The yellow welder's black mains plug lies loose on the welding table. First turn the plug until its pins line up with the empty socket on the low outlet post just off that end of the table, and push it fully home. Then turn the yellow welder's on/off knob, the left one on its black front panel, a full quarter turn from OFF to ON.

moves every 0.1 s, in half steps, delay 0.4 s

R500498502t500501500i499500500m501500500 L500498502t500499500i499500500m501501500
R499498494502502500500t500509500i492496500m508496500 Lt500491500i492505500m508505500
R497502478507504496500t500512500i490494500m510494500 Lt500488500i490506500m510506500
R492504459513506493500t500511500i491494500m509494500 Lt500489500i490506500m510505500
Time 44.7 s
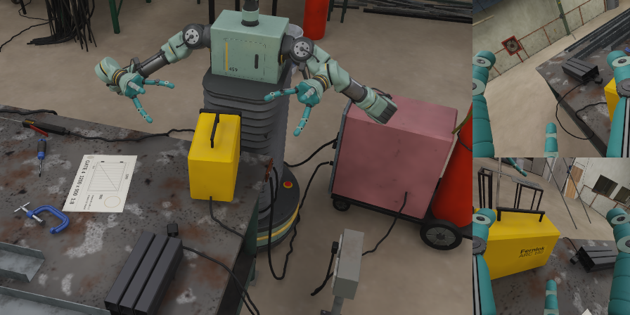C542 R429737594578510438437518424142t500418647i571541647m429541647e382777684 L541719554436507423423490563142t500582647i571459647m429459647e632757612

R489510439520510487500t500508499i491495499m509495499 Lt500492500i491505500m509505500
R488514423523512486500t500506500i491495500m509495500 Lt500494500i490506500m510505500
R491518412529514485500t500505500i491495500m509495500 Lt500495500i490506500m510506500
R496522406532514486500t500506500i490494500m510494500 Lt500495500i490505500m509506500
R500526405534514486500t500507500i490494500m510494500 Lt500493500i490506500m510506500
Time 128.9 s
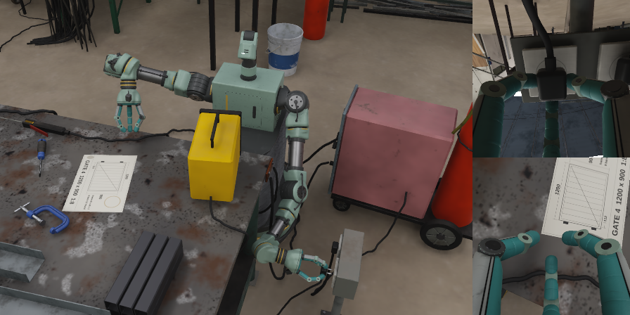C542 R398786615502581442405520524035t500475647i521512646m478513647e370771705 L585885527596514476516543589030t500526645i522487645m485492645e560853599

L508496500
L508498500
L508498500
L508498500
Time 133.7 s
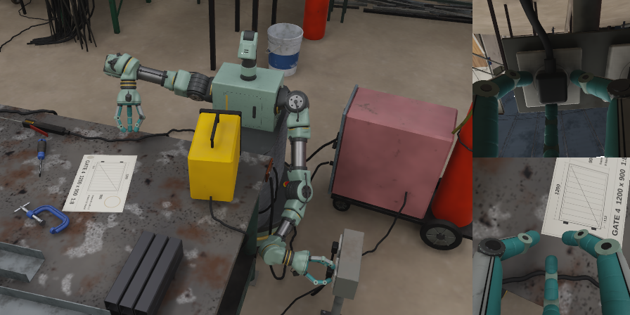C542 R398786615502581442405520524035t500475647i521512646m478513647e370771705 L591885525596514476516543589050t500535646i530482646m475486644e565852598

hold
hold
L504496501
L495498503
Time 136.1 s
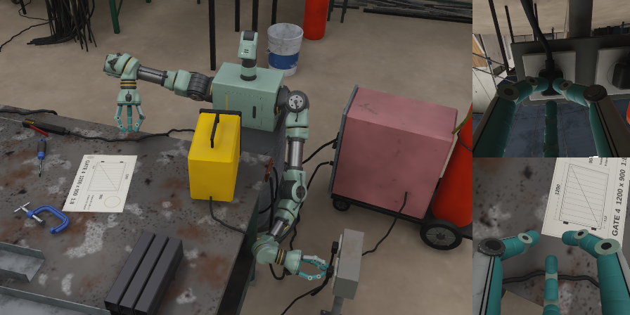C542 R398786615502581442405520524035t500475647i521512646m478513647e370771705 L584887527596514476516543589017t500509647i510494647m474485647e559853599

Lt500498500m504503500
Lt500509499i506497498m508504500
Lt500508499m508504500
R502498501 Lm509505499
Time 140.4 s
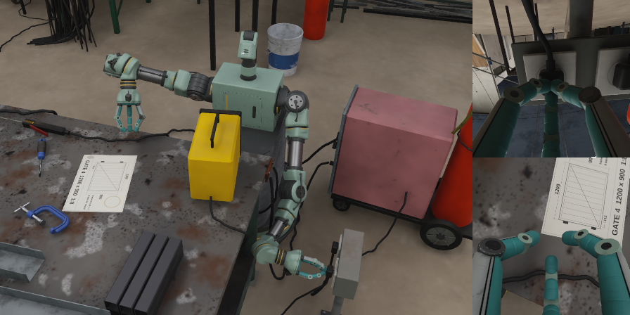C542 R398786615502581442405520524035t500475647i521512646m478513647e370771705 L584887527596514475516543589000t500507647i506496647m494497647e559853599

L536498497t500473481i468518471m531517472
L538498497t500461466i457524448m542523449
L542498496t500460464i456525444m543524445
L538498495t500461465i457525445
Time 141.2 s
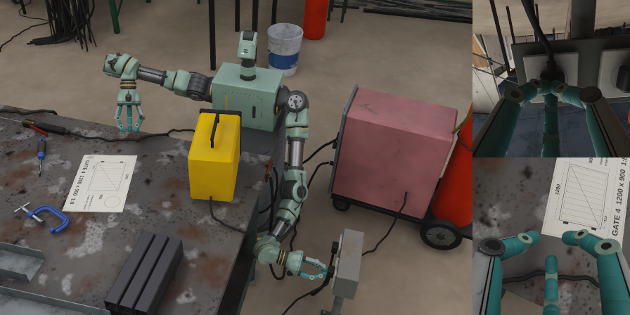C542 R398786615503581442405520524035t500475647i521512646m478513647e370771705 L586887526596514475517543589000t500505645i505497645m495497645e560853599

hold
L503498503500500500500
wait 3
R501498504 L509498502
R499498504 L507498502
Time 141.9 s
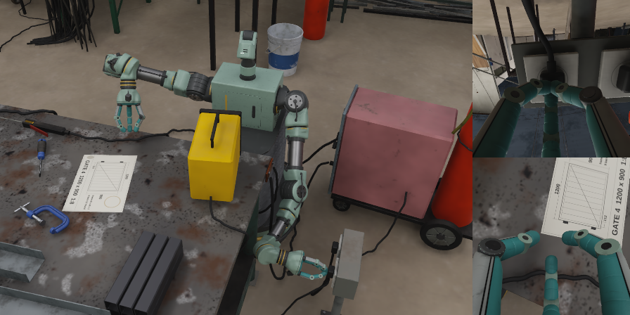C542 R398786615503581442405520524035t500475647i521512646m478513647e370770705 L586887526596515475516543589000t500505645i505497645m495497645e560853599

L504498501
hold
R502496501 L504498501500498500500
hold
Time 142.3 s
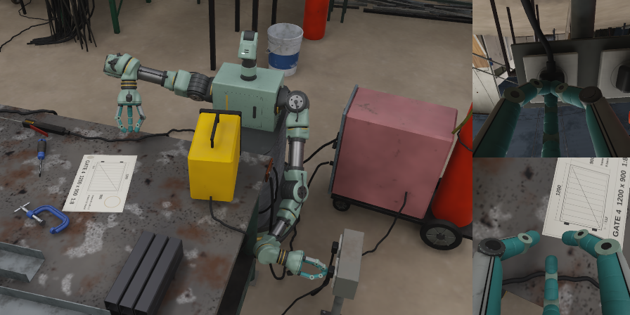C542 R399786615502581442405520524035t500475647i521512646m478513647e370771705 L586887526596515475517543589000t500505645i505497645m495497645e561853599

R504496499 L507498502
hold
L505498503
R502496501
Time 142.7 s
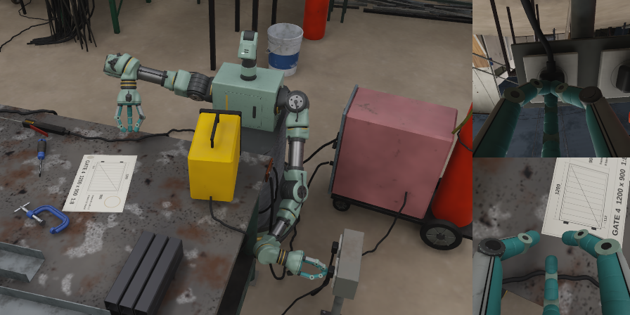C542 R398786615502581442405520524035t500475647i521512646m478513647e370771705 L586887526596514475517543589000t500505645i505497645m495497645e560853599

L504498501
Lt500465470i460524452m540523453
Rt500502500i499499500m502499500 L504496501t500470476i464522461m536520462
R515484501499492504500t500504499i496498499m505497498 L499488504500500498500t500475481i469518470m531517471
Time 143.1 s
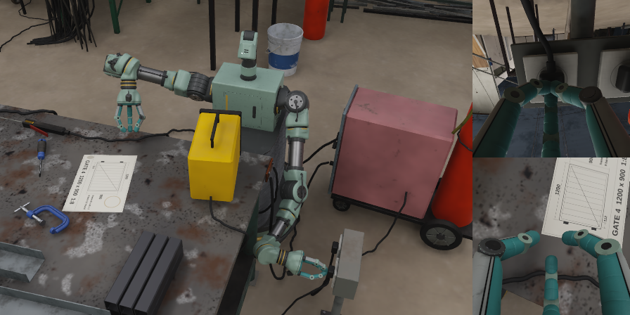C542 R398786615502581442405520524035t500475647i521512646m478513647e370771705 L586887527596515475516543589000t500505645i505497645m495497645e560853599

R534466498500482510500t500501500i499500500m501499500 L492474508t500481486i475515478m525513479
R561440496501468520500t500501500m500499500 L492448508t500487491i482510486m518509487
R583420495501458529500i501500501m499500501 L499420506t500492494i489507492m511505492
R606406495502448534500 L514394505t500497496i494504494m506503495
R623398499502440541500 L528376506500498502500t500511499i508496499m492495499
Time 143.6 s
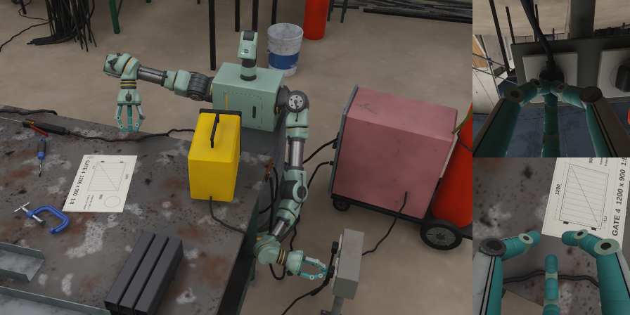C542 R399786615503581442405520524031t500476647i520512646m480512647e370771705 L586887527596514475516543589000t500505646i505497646m495497645e560853599

R637400504504436542500 L542370511501498506500t500524501i521488501m479487502
R644404511504432544500 L553370516502498510500t500525502i523486503m477486503
R651414519507432546500 L565376523503500514500t500516501i517490502m483490502e552504510
R656422526509432547500e585386432 L577382529504500516500t500505500i507496500m493496500e542506513
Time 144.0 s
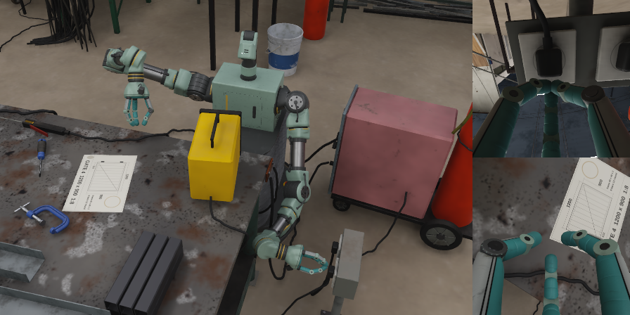C542 R409776614504582443400507505030t500477647i520512647m480511647e373760699 L585877527596514475517543589000t500507645i506497645m494497645e564855601

R660436534511432547500e593394424 L586390535504500518500e536506512
R664448539514432548500e603400424 L594394539505498519500t500499500e529500508
R664466543516432548500 L597400543506498523500i499500500m501501500e525494500
R666482549516432550500 L599402544506500523500t500499500e521488493
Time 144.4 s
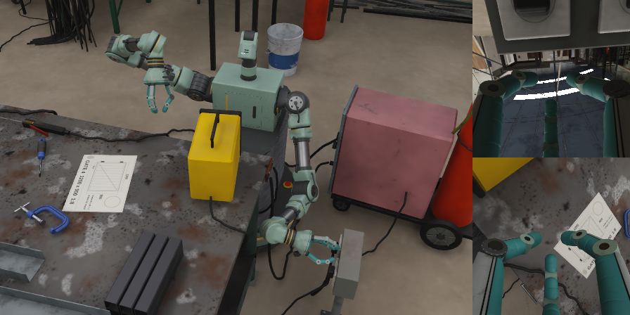C542 R430761615504584446406485470030t500477647i520511647m480511647e382741690 L592858529595519476514543589046t500532646i527485647m474484647e573856602

R663506547518432551500 L599406544508500525500t500499500e519480485
R660534542520434551500 L599410544508500525500e513474476
R642564526522440548500 L590416540508500523500i499500500e505468468
R618586511522446542500 L579428537505500519500t500499501i499501500m501501500e500466467
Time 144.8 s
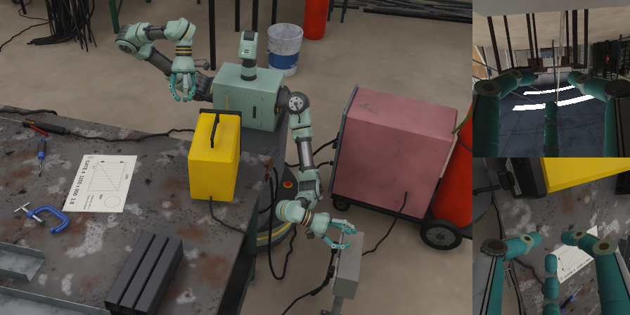C542 R455752620500588452430466438030t500477647i520511647m480511647e398724679 L605842534593530477509542590049t500532646i528484646m472484647e578856604

R586594498521458534500 L563440530504500516500
R559588490516468525500 L549452525503498512500
R538572487510478518500 L533464519502498508500
R524554488507484511500
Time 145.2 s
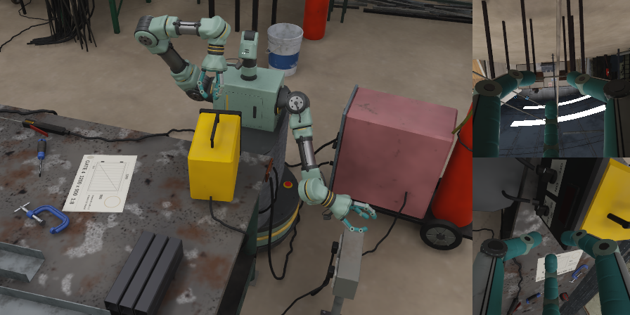C542 R483757627489591461472459413030t500477647i520511647m480511647e424711666 L622827542587545478504538592047t500531646i527484646m473484647e581851600

R513534495504490507500 L508488506500500502500
R506516499
hold
hold
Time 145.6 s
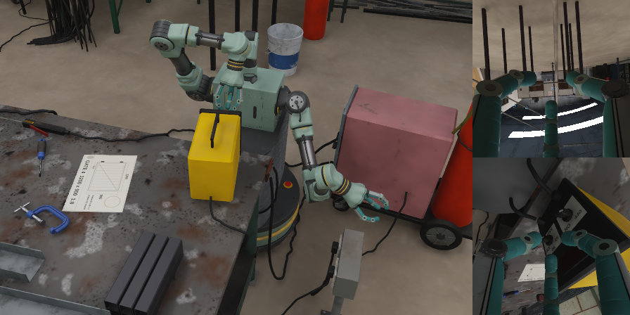C542 R492770626482592466492464407030t500477647i520511647m480511647e434711657 L630820545584551479501537593045t500530647i526485646m474485647e581848597

hold
hold
hold
R496498501 L496496501
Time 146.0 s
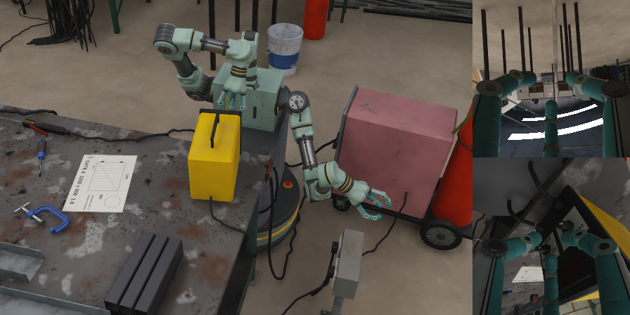C542 R494774625480592467497466406030t500477647i520511647m480511647e436712654 L631819546583551479500537593045t500530647i526485646m474485647e581847596

R494498501
hold
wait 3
R504506501501500504500
R509514502502500510500
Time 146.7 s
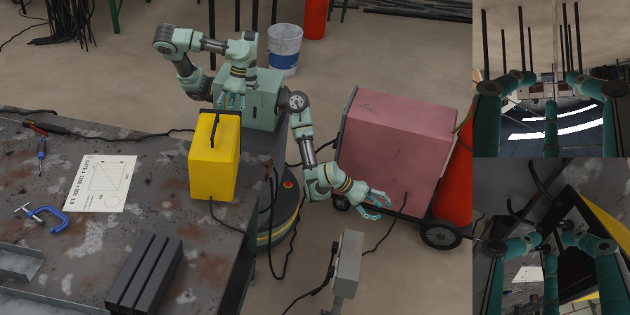C542 R493774625481592467497466406030t500477647i520511647m480511647e436712654 L630819545583551479500537593045t500530647i526485646m474485647e581847596

R515526501504502518500
R519534502504502524500
R520540499503500528500
R516544496499498529500
R506538490494496526500
R495528487489494521500
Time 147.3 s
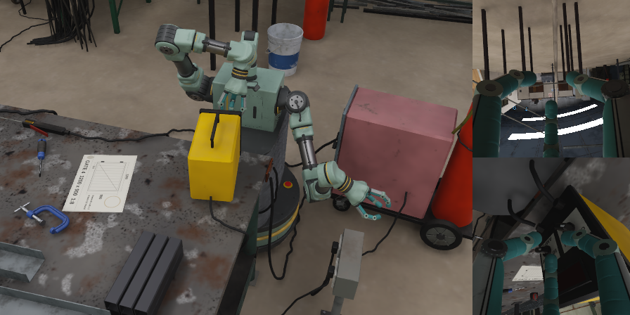C542 R494776625477592468498467406030t500477647i520511647m480511647e439711653 L630819545583551479500537593045t500530647i526485646m474485647e581847596

R490518486487494515500
R487510489488496511500
R490504492
R491498498
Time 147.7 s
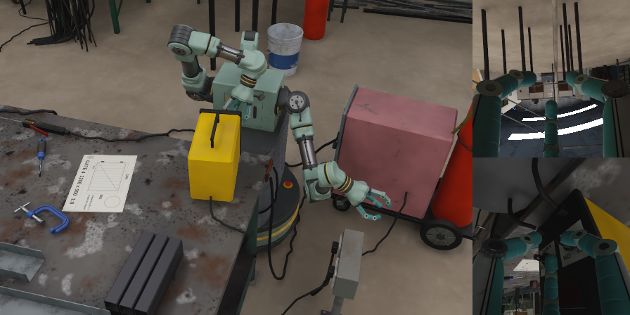C542 R497783624463588468503467406030t500477647i520511647m480511647e451711650 L630819545583551479500537593045t500530647i526485646m474485647e581847596

R492492500
R492490502500498498500
R492490502499500494500
R493490504499500488500i498501499
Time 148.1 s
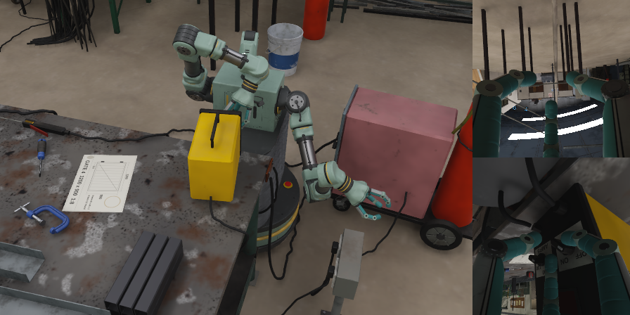C542 R495785621458582462508462408030t500477647i520511647m480511647e455710650 L630819545583551479500537593045t500530647i526485646m474485647e581847596

R493488504498500482500i496501499
R493488504497500480500i495501498
R492488502497500478500i493502498
R490488502497500480500i491502497
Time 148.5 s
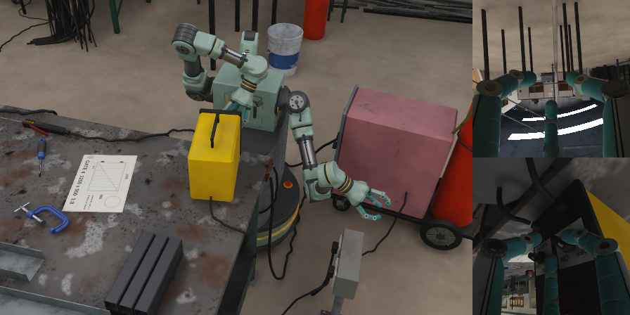C542 R494784621458582462509462408032t500477647i523511648m480511647e454710651 L630819545583551479500537593045t500530647i526485646m474485647e581847596

R490488502497500478500i489501497
R489488505497500478500i488501496
R489488505497500478500i487501496
R487492505497500480500i486502496
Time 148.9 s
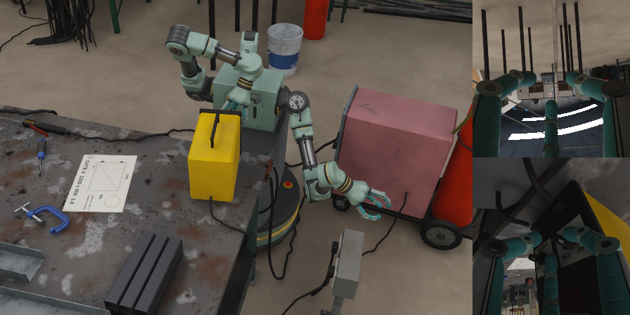C542 R493784621466586461505460408034t500477647i527510648m480511647e447711651 L630819545583551479500537593045t500530647i526485646m474485647e581847596

R484494504497502480500i486502496
R482496504497502480500i486501496
R482496504497502480500i486500496
R482498504499500480500i487500496
